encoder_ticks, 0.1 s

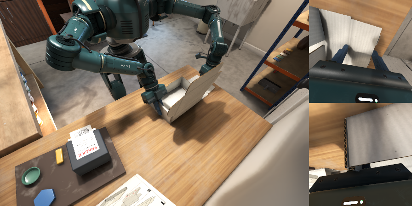R joints 103 39 -125 118 45 -61 100, 502 -160 29, 60 -2 -80, 4 100 0, 9. L joints 84 40 -93 89 -91 79 -133, 505 180 19, -1 -9 -100, 5 100 -9, 72. Torso joints 374. Base. Camera 763 -486 610, -43 45 -78, 67 74 5
3223,2487,630,3389,2562,1350,3182,9,3008,2501,985,3063,1017,2951,530,72,374,0,0,2048

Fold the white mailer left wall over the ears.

3212,2489,626,3390,2531,1352,3199,0,2998,2530,1018,3067,1062,2925,512,69,374,0,0,2048
